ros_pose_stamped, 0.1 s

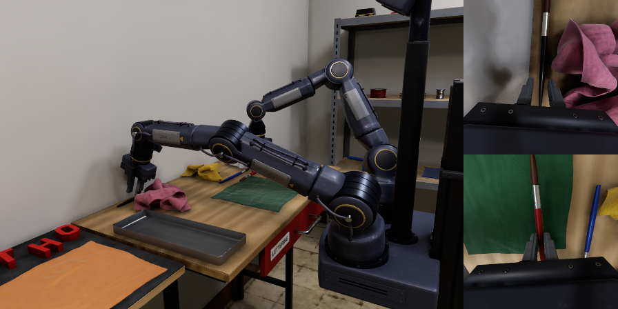R 485 -95 855, 0 0 -100, 100 0 0, 11. L 760 263 835, 36 1 -93, -93 -4 -36, 26. Base. Camera -106 1013 1219, 52 -82 -24, -85 -53 -3
right_pose: {position: {x: 0.4848, y: -0.0953, z: 0.8547}, orientation: {x: 0.708, y: 0.706, z: 0.001, w: 0.002}}
right_gripper: {position: 0.0110}
left_pose: {position: {x: 0.7597, y: 0.2635, z: 0.8349}, orientation: {x: -0.711, y: 0.680, z: -0.127, w: 0.129}}
left_gripper: {position: 0.0259}
base: {forward: 0.0000, left: 0.0000, turn_left: 0.000}

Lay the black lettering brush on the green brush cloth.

right_pose: {position: {x: 0.4826, y: -0.0677, z: 0.8541}, orientation: {x: 0.708, y: 0.706, z: 0.002, w: 0.002}}
right_gripper: {position: 0.0084}
left_pose: {position: {x: 0.7642, y: 0.2646, z: 0.8249}, orientation: {x: -0.711, y: 0.679, z: -0.128, w: 0.130}}
base: {forward: -0.0001, left: 0.0002, turn_left: 0.000}
